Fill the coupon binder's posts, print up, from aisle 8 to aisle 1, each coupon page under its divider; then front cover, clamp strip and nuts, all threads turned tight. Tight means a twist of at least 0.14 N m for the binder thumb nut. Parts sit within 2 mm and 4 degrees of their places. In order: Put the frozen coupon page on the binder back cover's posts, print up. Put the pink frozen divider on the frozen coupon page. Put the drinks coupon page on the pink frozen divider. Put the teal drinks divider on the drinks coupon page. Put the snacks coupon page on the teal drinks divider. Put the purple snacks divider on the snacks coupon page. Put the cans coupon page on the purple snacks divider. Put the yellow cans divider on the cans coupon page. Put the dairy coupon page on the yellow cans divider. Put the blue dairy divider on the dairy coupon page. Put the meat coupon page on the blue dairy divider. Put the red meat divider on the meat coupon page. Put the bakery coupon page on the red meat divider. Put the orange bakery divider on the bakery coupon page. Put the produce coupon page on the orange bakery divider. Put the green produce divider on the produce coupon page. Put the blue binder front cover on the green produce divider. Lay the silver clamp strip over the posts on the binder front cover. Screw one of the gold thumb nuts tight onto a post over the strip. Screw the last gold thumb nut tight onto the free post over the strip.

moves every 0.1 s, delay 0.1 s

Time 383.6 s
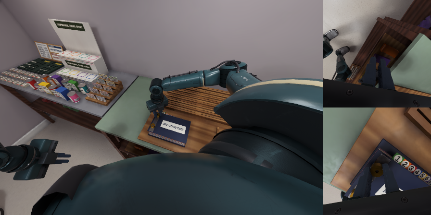C548 R493633353500600500591500541023e565555342 L405615286509596526500474597007e372528211 E465549

R500499501500525500500
R500499502501525500500
R500499502501525500500
R500499502501525500500e499498501
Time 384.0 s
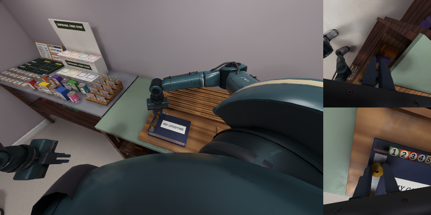C548 R493633354500600500600500506023e565556341 L405615286509596526500474596007e372528211 E465549

R500499502501525499500
R500499502500525500500
R501499502500525500500
R501499502501525500500
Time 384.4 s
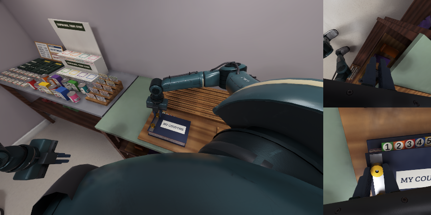C548 R493633354500600500595500469023e565556341 L405615286509596526500474596007e372528211 E465549

R501499501501525499500
R501499501501525499500
R501499501501525500500
R501499501500524500500
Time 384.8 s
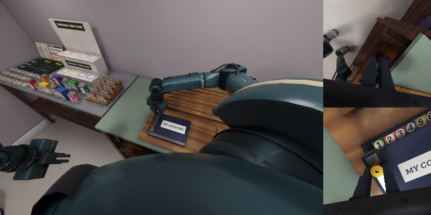C548 R493633354500600500578500438023e565557341 L405615286509596526500474596007e372528211 E465549

R500500500500494500500
hold
hold
hold
